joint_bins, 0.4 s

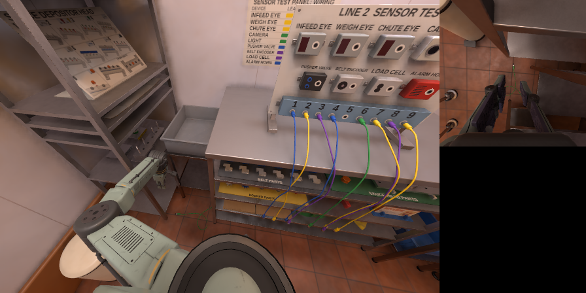R joints -82 75 106 74 -68 -71 -95, 640 434 521, -1 17 -99, 100 8 0, 28. Torso joints 576. Base. Head 10 45. Camera 236 14 1308, 70 12 -71, 17 -99 0

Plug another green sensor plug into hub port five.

128 128 129 128 128 129 128 60 104 128 128 128 128 128
